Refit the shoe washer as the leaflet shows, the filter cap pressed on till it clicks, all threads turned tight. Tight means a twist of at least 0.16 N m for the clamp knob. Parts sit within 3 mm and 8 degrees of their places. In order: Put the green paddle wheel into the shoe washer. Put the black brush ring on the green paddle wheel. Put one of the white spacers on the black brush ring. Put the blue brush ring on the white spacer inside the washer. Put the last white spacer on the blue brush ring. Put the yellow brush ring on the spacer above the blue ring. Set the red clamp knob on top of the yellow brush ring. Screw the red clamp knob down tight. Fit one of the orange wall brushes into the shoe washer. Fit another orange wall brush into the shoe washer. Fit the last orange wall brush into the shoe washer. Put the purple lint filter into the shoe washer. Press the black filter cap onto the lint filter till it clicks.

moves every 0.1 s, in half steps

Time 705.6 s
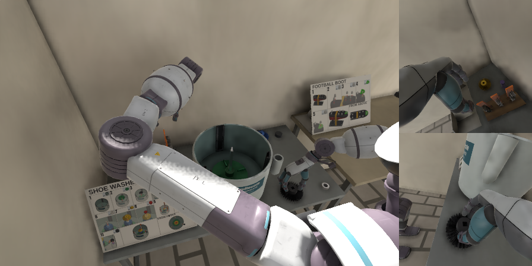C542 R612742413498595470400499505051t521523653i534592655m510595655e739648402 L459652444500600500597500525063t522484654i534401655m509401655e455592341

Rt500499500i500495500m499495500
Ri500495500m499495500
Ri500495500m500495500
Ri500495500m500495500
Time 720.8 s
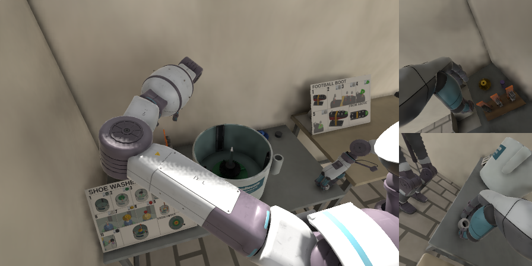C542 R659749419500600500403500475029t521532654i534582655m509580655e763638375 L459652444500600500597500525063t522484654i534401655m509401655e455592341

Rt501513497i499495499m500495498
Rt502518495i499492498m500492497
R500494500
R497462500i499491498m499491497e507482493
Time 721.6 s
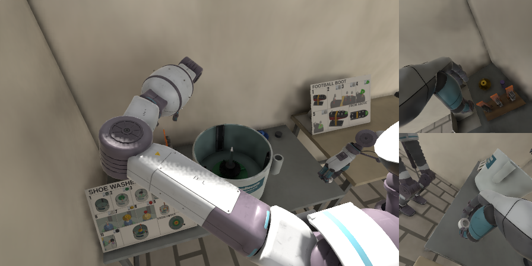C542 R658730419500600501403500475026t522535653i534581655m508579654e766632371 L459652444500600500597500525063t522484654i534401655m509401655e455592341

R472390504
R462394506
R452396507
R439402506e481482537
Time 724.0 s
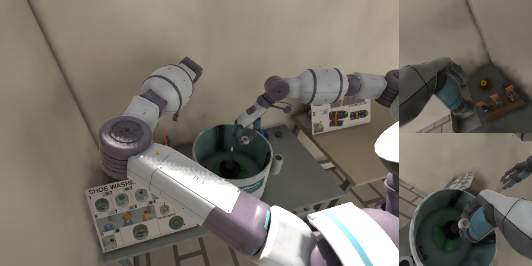C542 R545672430501600499403500475026t521534653i534581654m509579654e681615433 L459652444500600500597500525063t522484654i534401655m509401655e455592341

R421536508e424516511
R456540506
R483534503
R501526501
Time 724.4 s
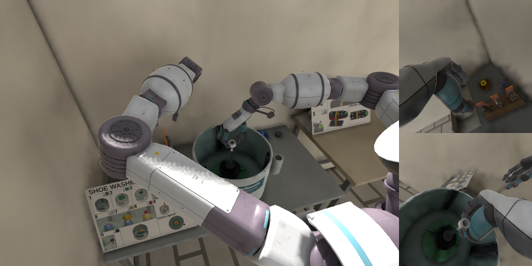C542 R534679431500600500403500475026t521534653i534581654m509579654e670619435 L458652444500600500597500525063t522484654i534401655m509401655e455592341

hold
hold
hold
hold
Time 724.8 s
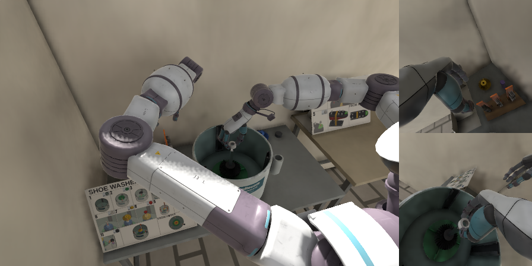C542 R534680431500600500403500475026t521534653i534581654m509579654e670620435 L459652444500600500597500525063t522484654i534401655m509401655e455592341

hold
hold
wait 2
R501502501
R500506503499500499500
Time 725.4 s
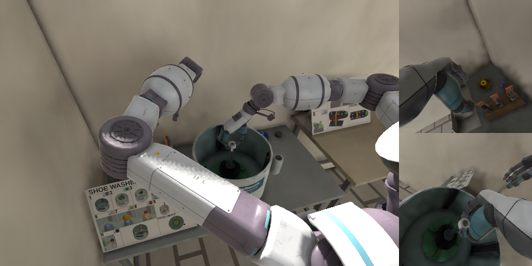C542 R534681431499600500403500475026t521534653i534581654m509579654e671620435 L459652444500600500597500525063t522484654i534401655m509401655e455592341

R502508504
R501510501
R500512500
R500512500
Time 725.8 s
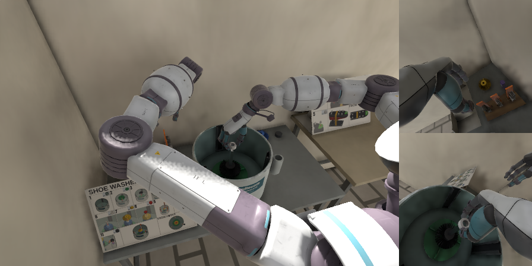C542 R535683432500600499403500475026t521534653i534581654m509579654e670621435 L459652444500600500597500525063t522484654i534401655m509401655e455592341

R500512500
R500512500
R500514500
R500512500
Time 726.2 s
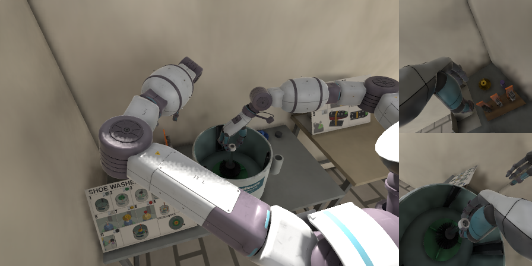C542 R535685432500600499403500475026t521534653i534581654m509579654e670622435 L459652444500600500597500525063t522484654i534401655m509401655e455592341

R500512500
R500512500
R500512500
R500512500
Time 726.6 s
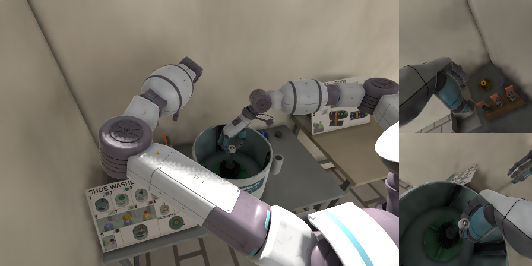C542 R535687432500600499403500475026t521534653i534581654m509579654e670624435 L459652444500600500597500525063t522484654i534401655m509401655e455592341

R500510500e499500501
R500508500e499498501
Re500498500
hold
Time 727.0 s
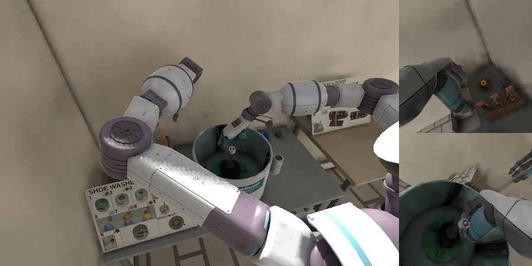C542 R534689432500600499403500475026t521534653i534581654m509579654e670624435 L459652444500600500597500525063t522484654i534401655m509401655e455592341

hold
R500526500500500497500
R500552500500500494500
R499574499501500493500e483526501
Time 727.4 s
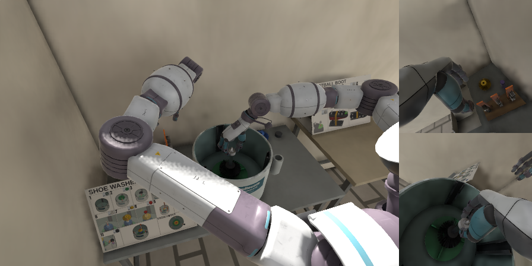C542 R535694431502600499403502475026t521534653i534581654m509579654e669626435 L459652444500600500597500525063t522484654i534401655m509401655e455592341

R499578501503500494500e483524501
R499572499503498494500e480524501
R499564499501498496500e482526499
R499550499501500496500
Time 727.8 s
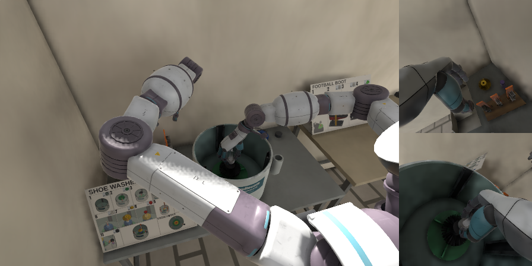C542 R534709431506600500404506474026t521534653i534581654m509579654e665632435 L459652444500600500597500525063t522484654i534401655m509401655e455592341

R500540500
R500522500
hold
hold
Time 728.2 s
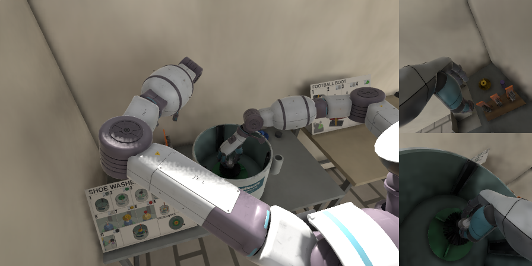C542 R534714432507600501404507474026t521534653i534581654m509579654e664634435 L459652444500600500597500525063t522484654i534401655m509401655e455592341

hold
R500502500t501512497i499493498m500494498
Rt500504499i500498499m500498499
R500498500t500499500i500501500m500501500
R500490500
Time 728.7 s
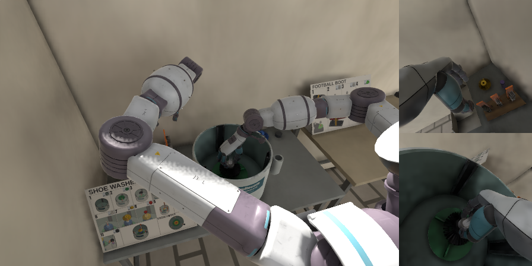C542 R534714432507600501404507474028t521533653i534582654m509580654e664634435 L459652444500600500597500525063t522484654i534401655m509401655e455592341

R500460500i500501500m500501500
R500428500t500499500i500501500e506458503
R500400500t500497500i500503500m500503500e506442503
R500390500t500493500i500507500m500509500e504440501
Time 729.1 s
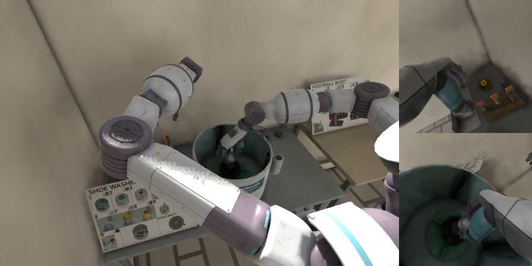C542 R534704432507600501404507474030t521532653i534584654m509582654e665627435 L459652444500600500597500525063t522484654i534401655m509401655e455592341

R500386500t500490500i500510500m500511500e506442500
R504390504t500489500i500511500m500512500e507442498
R518406525499504499500t500490500i500510500m500510500
R536428550499506499500t500494500i500505500
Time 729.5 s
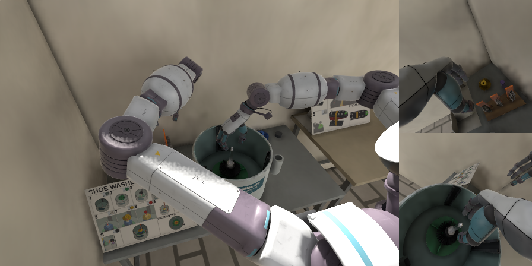C542 R536679433507600501403507475057t521520653i534597654m509596655e668616435 L459652444500600500597500525063t522484654i534401655m509401655e455592341

R552456573499508501500
R562478588499508501500e555500494
R565494594500508500500e549506494
R565500594500508500500e544510494
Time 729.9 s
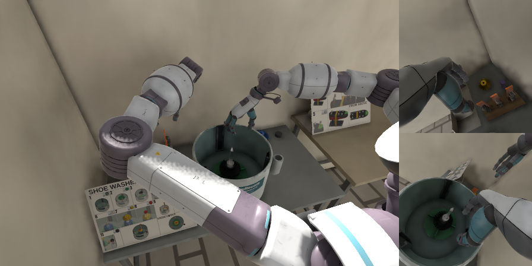C542 R547673450506600500402506480062t521517653i534599654m509599655e678615434 L459652444500600500597500525063t522484654i534401655m509401655e455592341

R564504593500508500500e542512493
R565506594500508500500e539514493
R564510593501508501500e534514493
R567516593501510501500e530516495
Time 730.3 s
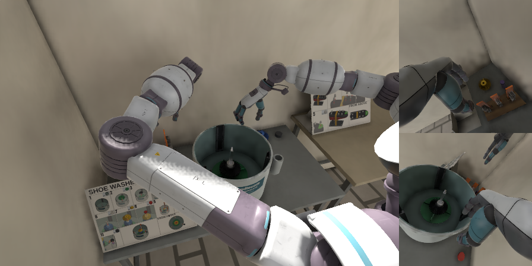C542 R561674468505600499401505486062t521517653i534599654m509599655e686619432 L459652444500600500597500525063t522484654i534401655m509401655e455592341

R564516593501510501500e524514495
R564528590500508500500e517522497
R562534588500508500500e515524495
R561540584501508501500e510526498
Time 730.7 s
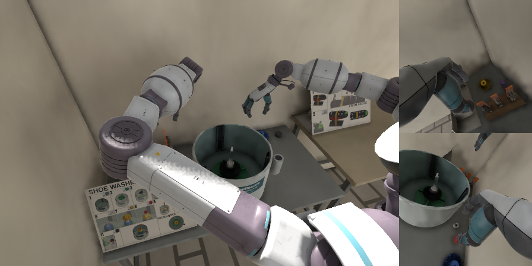C542 R574679487504600499400504492062t521517653i534599654m509599655e690623432 L459652444500600500597500525063t522484654i534401655m509401655e455592341

R558550582501508501500e504530498
R555558579501508501500e497532500
R551570572501510501500e499536499
R546580565501510501500e496540499
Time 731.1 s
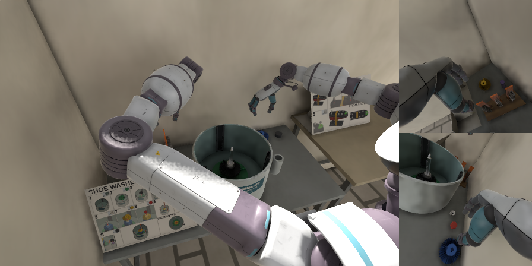C542 R585690503502600499400502498062t521517653i534599654m509599655e690630431 L459652444500600500597500525063t522484654i534401655m509401655e455592341

R540590554501508501500e490546499
R533594547503508500500e486548498
R524604536503508500500e484552496
R519610526501508501500e484556496
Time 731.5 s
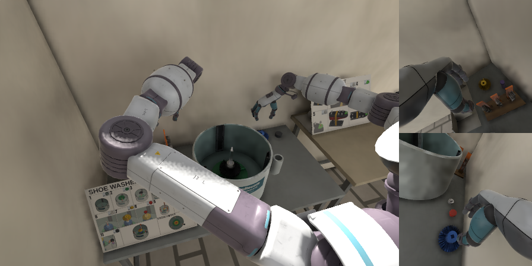C542 R592707513501600499400501503062t521517653i534599654m509599655e687640431 L459652444500600500597500525063t522484654i534401655m509401655e455592341

R510604515501508501500e487552493
R506592508501508501500e490546493
R502570504
R501550501
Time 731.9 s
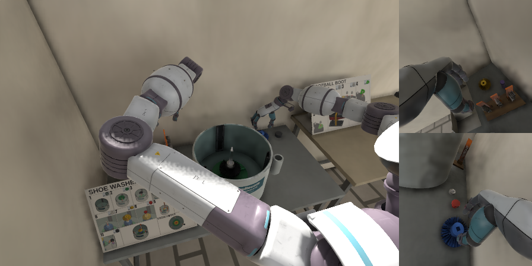C542 R594727516500600499400500509062t521517653i534599654m509599655e683650430 L459652444500600500597500525063t522484654i534401655m509401655e455592341

R499524499
hold
hold
hold
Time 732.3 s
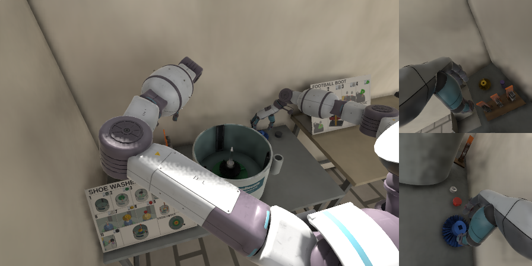C542 R594732516500600499400500509062t521517653i534599654m509599655e683651430 L459652444500600500597500525063t522484654i534401655m509401655e455592341

hold
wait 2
R497514503t500503500
R497528506501500501500t501506500i499498500m500498500
R496542504t500502500i500499500
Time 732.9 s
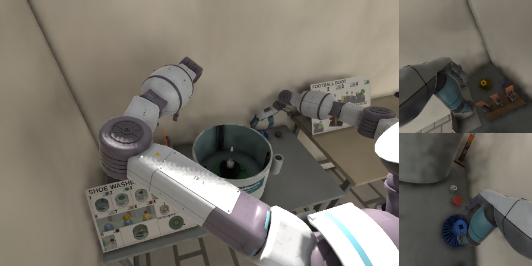C542 R594736516500600500400500509057t521521653i534598654m509598655e681653430 L459652444500600500597500525063t522484654i534401655m509401655e455592341

R500544503t500502500i500499500
R499536501t500498500i500499500m500499500
R500528500
R500516500
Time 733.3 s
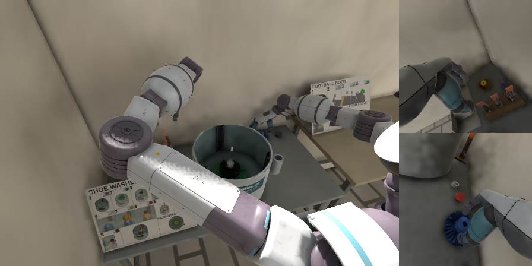C542 R594743517500600500400500509057t521519653i534597654m509597655e678658429 L459652444500600500597500525063t522484654i534401655m509401655e455592341

R500510500
R500504500
hold
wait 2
Rt500501500i500499500m500498500
